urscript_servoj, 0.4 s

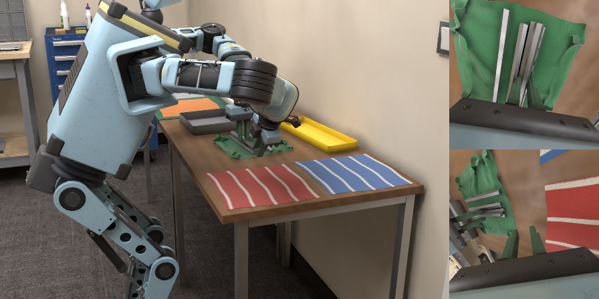R joints 130 60 -122 122 -73 43 -138, 405 -180 832, -5 53 -85, 7 -84 -53, 23. L joints 122 13 -109 105 -93 71 7, 421 7 809, 1 0 -100, -100 -9 -1, 14. Torso joints 378. Base. Camera -146 -1612 1381, 28 90 -34, 95 -30 -1
servoj([2.2612, 1.0442, -2.1262, 2.1316, -1.2654, 0.7539, -2.4032]) # right
rq_move(201) # right
servoj([2.1302, 0.2276, -1.9036, 1.8367, -1.6145, 1.2437, 0.1256]) # left
rq_move(223) # left
set_torso([0.378])
set_base([0.000, 0.000, 0.0000])

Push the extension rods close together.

servoj([2.1285, 0.2293, -1.9021, 1.8350, -1.6113, 1.2427, 0.1207]) # left
rq_move(188) # left
